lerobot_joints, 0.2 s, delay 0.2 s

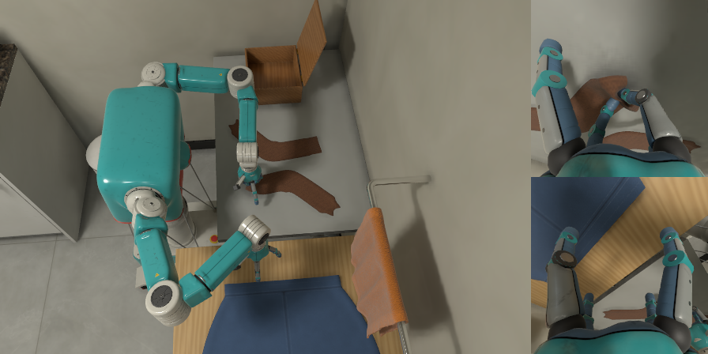R joints 76 98 -58 120 107 -92 -48, 378 -396 144, 0 0 -100, 0 100 0, 126, tips 0 -73 123, 72 0 123, 0 72 123, -72 0 123. L joints 99 15 -78 90 -89 85 -75, 378 -70 37, 2 0 -100, -98 -18 -2, 1, tips 0 5 123, 88 0 115, 0 -9 120, -88 0 115. Torso joints 310. Camera 379 -842 1429, 4 50 -87, 100 -8 -1
{"right_j1.pos": 76.1, "right_j2.pos": 97.6, "right_j3.pos": -57.6, "right_j4.pos": 119.6, "right_j5.pos": 107.3, "right_j6.pos": -92.1, "right_j7.pos": -47.9, "right_grip.pos": 100, "right_thumb_x.pos": 0.0, "right_thumb_y.pos": -72.6, "right_thumb_z.pos": 123.2, "right_index_x.pos": 72.4, "right_index_y.pos": 0.0, "right_index_z.pos": 123.3, "right_middle_x.pos": 0.0, "right_middle_y.pos": 72.4, "right_middle_z.pos": 123.3, "right_ring_x.pos": -72.4, "right_ring_y.pos": 0.0, "right_ring_z.pos": 123.3, "left_j1.pos": 98.6, "left_j2.pos": 14.7, "left_j3.pos": -77.9, "left_j4.pos": 90.1, "left_j5.pos": -88.9, "left_j6.pos": 84.7, "left_j7.pos": -74.9, "left_grip.pos": 1, "left_thumb_x.pos": 0.0, "left_thumb_y.pos": 5.5, "left_thumb_z.pos": 122.8, "left_index_x.pos": 87.6, "left_index_y.pos": 0.0, "left_index_z.pos": 114.8, "left_middle_x.pos": 0.0, "left_middle_y.pos": -8.8, "left_middle_z.pos": 120.4, "left_ring_x.pos": -87.7, "left_ring_y.pos": 0.0, "left_ring_z.pos": 114.8, "t1.pos": 310.1}

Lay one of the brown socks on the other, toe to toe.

{"right_j1.pos": 76.1, "right_j2.pos": 97.6, "right_j3.pos": -57.6, "right_j4.pos": 119.6, "right_j5.pos": 107.3, "right_j6.pos": -92.0, "right_j7.pos": -47.9, "right_grip.pos": 100, "right_thumb_x.pos": 0.0, "right_thumb_y.pos": -72.5, "right_thumb_z.pos": 123.2, "right_index_x.pos": 72.3, "right_index_y.pos": 0.0, "right_index_z.pos": 123.3, "right_middle_x.pos": 0.0, "right_middle_y.pos": 72.3, "right_middle_z.pos": 123.3, "right_ring_x.pos": -72.3, "right_ring_y.pos": 0.0, "right_ring_z.pos": 123.3, "left_j1.pos": 105.6, "left_j2.pos": 18.7, "left_j3.pos": -71.1, "left_j4.pos": 86.8, "left_j5.pos": -82.4, "left_j6.pos": 90.4, "left_j7.pos": -76.2, "left_grip.pos": 0, "left_thumb_x.pos": 0.0, "left_thumb_y.pos": 1.4, "left_thumb_z.pos": 120.1, "left_index_x.pos": 87.8, "left_index_y.pos": 0.0, "left_index_z.pos": 115.1, "left_middle_x.pos": 0.0, "left_middle_y.pos": 6.5, "left_middle_z.pos": 110.4, "left_ring_x.pos": -87.8, "left_ring_y.pos": 0.0, "left_ring_z.pos": 115.1, "t1.pos": 310.2}
